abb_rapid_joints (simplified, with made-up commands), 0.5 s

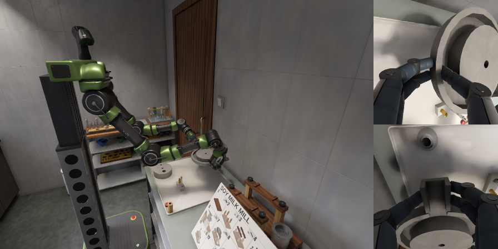R joints 19 30 80 23 -76 163, 680 -357 176, -1 19 -98, -100 -6 0, 33, tips 0 -25 144, 12 26 146, -12 26 146. L joints -19 27 73 64 -66 89, 667 -133 175, 32 -49 -81, -12 -87 47, 5, tips 0 10 144, 12 -12 146, -12 -12 146. Torso joints 679. Base. Camera 152 -1139 805, 36 86 -36, 92 -39 -1
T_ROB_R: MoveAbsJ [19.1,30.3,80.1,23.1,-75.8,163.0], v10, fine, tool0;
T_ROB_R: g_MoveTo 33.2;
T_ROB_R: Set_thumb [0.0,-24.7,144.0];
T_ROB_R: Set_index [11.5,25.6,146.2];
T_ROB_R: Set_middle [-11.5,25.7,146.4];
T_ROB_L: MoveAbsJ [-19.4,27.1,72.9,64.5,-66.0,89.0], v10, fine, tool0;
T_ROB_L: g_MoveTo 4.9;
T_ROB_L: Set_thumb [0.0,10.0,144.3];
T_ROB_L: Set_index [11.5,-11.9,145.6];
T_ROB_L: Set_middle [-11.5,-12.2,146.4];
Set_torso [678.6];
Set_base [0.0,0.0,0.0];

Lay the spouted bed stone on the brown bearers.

T_ROB_R: MoveAbsJ [21.1,40.3,74.4,23.9,-80.5,163.0], v200, fine, tool0;
T_ROB_R: g_MoveTo 18.4;
T_ROB_R: Set_thumb [0.0,10.0,127.1];
T_ROB_R: Set_index [11.5,-2.8,135.0];
T_ROB_R: Set_middle [-11.5,-2.8,135.0];
T_ROB_L: MoveAbsJ [-21.2,35.2,70.5,62.4,-66.5,94.8], v200, fine, tool0;
T_ROB_L: g_MoveTo 0.0;
T_ROB_L: Set_thumb [0.0,-21.1,123.1];
T_ROB_L: Set_index [11.5,15.1,131.4];
T_ROB_L: Set_middle [-11.5,16.8,130.5];
Set_base [0.0,-0.1,0.0];
